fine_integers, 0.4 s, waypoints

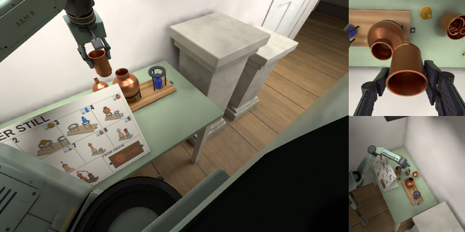R 761 -102 290, 34 0 -94, 0 100 0, 56. Base. Camera 216 -43 587, 48 -34 -81, -58 -81 0
76083,-10171,28966,33,27929,23,5580,0,0,0

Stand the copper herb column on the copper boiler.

78110,-16600,27356,192,27888,-54,4635,11,-7,1
